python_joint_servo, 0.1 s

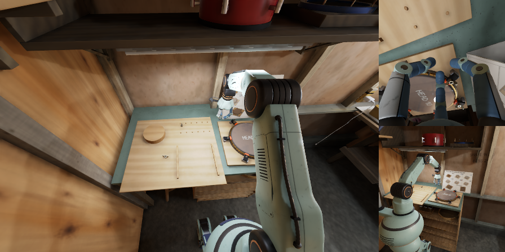R joints 6 46 66 1 61 44, 615 -64 110, -1 0 -100, 64 -77 0, 26, tips 0 -21 147, 18 15 147, -17 6 145. Torso joints 281. Base. Head -5 50. Camera 49 203 708, 64 -6 -77, -9 -100 0
arm.servo_j([0.102, 0.807, 1.147, 0.015, 1.062, 0.774])
arm.gripper.move(0.026)
arm.move_thumb(0.000, -0.021, 0.147)
arm.move_index(0.018, 0.015, 0.147)
arm.move_middle(-0.017, 0.006, 0.145)
torso.move(0.281)
base.move(0.000, 0.000, 0.000)
head.move(-0.088, 0.872)

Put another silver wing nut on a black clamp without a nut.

arm.servo_j([0.011, 0.808, 1.136, 0.000, 1.071, 0.593])
arm.gripper.move(0.028)
arm.move_thumb(0.000, -0.022, 0.147)
arm.move_index(0.019, 0.012, 0.147)
arm.move_middle(-0.019, 0.010, 0.146)
head.move(-0.086, 0.872)
